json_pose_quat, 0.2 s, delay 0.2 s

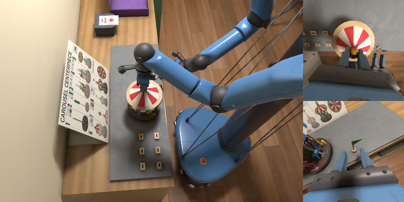R 376 -198 67, 75 -19 -63, -31 -95 -8, 40. L 482 -36 213, 0 0 -100, -19 -98 0, 27. Base. Camera 515 499 1090, -6 -46 -88, -100 8 3
{"right": {"position": [0.376, -0.198, 0.067], "rotation": [0.033, 0.889, -0.158, 0.429], "gripper": 0.040}, "left": {"position": [0.482, -0.036, 0.213], "rotation": [0.000, 0.995, -0.096, 0.001], "gripper": 0.027}, "base": [0.000, 0.000, 0.000]}

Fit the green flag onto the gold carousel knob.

{"right": {"position": [0.397, -0.204, 0.050], "rotation": [0.019, 0.890, -0.164, 0.425], "gripper": 0.020}, "left": {"position": [0.482, -0.036, 0.210], "rotation": [0.000, 0.995, -0.100, 0.000], "gripper": 0.044}}
